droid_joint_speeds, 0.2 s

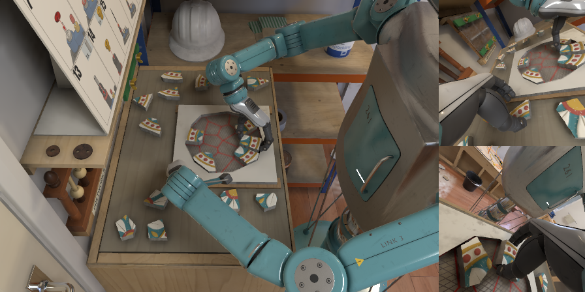R joints 47 37 -50 98 96 -98 -98, 363 -146 48, 5 18 -98, -83 55 6, 53, tips 14 11 124, 21 76 125, 4 81 125. L joints 71 20 -74 69 88 -56 -19, 538 19 62, -17 -9 -98, -47 88 0, 51, tips 15 -14 124, 21 -80 125, 4 -80 126. Torso joints 362. Base. Camera 486 497 842, -3 -62 -79, -100 3 1

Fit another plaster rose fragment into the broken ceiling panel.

[-0.02, -0.04, -0.01, -0.14, 0.04, -0.02, -0.08, 0.60, 0.000, 0.000, 0.000, 0.000, 0.000, 0.000, 0.000, 0.000, 0.000, 0.00, 0.00, 0.00, 0.00, 0.00, 0.00, 0.01, 0.47, 0.000, 0.000, 0.000, 0.000, 0.000, 0.000, 0.000, 0.000, 0.000, 0.000, 0.000, 0.000, 0.00]
